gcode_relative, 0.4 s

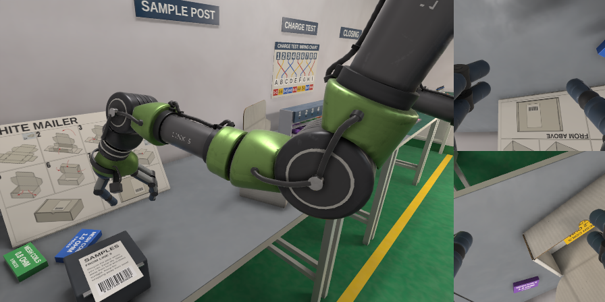R 364 -243 130, 33 23 -91, 13 95 29, 113, tips 0 -66 145, 12 64 147, -12 65 147. L 603 346 112, 22 -27 -94, 49 86 -13, 74, tips 0 45 146, 12 -46 147, -12 -46 147. Base. Camera 72 519 432, 69 -63 -37, -67 -74 0

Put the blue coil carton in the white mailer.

T1 G91 G1 X0.0 Y0.4 Z0.1 A0.0 B0.0 C0.0 S113.5
T2 G91 G1 X26.3 Y90.7 Z-28.3 A8.2 B3.2 C-13.3 S73.6
